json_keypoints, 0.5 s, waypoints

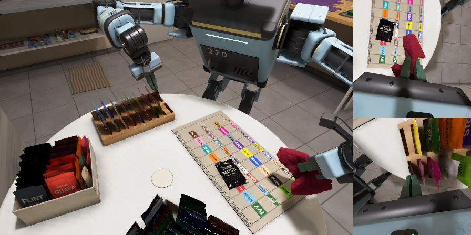R 418 -189 96, -23 13 -96, 85 -46 -27, 3. L 551 376 128, -31 -39 -87, -79 61 1, 11. Base. Camera 991 267 570, -64 -39 -66, -52 85 0
{"right": {"points": [446.0, -205.1, 211.5, 408.1, -184.0, 99.0, 428.0, -194.8, 92.8]}, "left": {"points": [588.6, 422.1, 232.4, 539.3, 385.0, 128.4, 563.7, 366.1, 128.1]}, "base": [0.0, 0.0, 0.000]}

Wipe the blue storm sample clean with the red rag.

{"right": {"points": [418.6, -186.6, 302.2, 407.3, -178.2, 182.4, 427.9, -190.0, 182.0]}, "left": {"points": [588.6, 422.1, 232.4, 540.6, 384.0, 128.3, 562.4, 367.1, 128.1]}, "base": [0.2, 0.1, 0.000]}
